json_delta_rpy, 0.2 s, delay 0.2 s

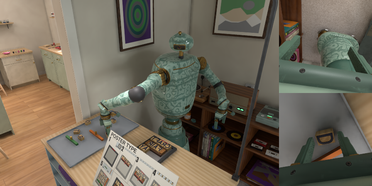R -52 -611 895, 1 1 -100, 94 -33 0, 53. L 331 207 762, 0 0 -100, 0 -100 0, 110. Base. Camera 962 -1146 1711, -70 57 -42, 65 76 -4

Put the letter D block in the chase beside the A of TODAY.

{}
